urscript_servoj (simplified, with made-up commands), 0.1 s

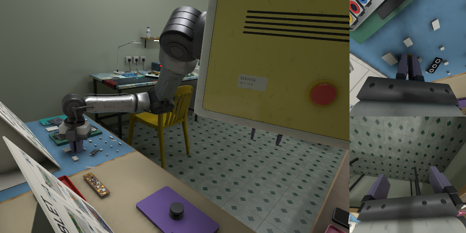R joints 81 18 -116 99 -104 64 -94, 448 -35 908, 0 0 -100, 0 -100 0, 94. L joints 44 21 123 107 -46 -92 -113, 27 622 865, 0 0 -100, 45 -89 0, 8. Torso joints 445. Base. Camera -499 28 1310, 87 34 -37, 40 -91 9
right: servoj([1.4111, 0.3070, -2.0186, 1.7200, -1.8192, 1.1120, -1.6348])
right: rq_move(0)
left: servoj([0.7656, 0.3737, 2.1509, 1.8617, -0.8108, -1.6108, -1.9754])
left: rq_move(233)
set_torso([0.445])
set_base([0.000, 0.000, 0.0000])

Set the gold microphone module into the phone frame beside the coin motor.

right: servoj([1.4116, 0.3067, -2.0182, 1.7188, -1.8185, 1.1121, -1.6360])
left: servoj([0.7800, 0.3670, 2.0752, 1.8863, -0.8369, -1.6667, -2.0359])
left: rq_move(234)
set_base([0.000, 0.000, -0.0001])
